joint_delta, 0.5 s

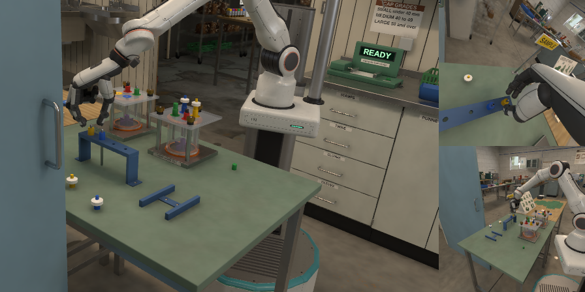R joints 42 33 90 -40 30 41, 573 -510 146, -1 0 -100, 43 -90 0, 28, tips 22 42 176, 34 91 178, 9 91 178, -14 57 94, -30 55 84. Torso joints 540. Base. Camera 1745 91 611, -92 -16 -37, -21 97 11

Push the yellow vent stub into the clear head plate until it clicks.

R501520507472472546499t500501500i500500500m500500500r500500500l500500500 B500500500
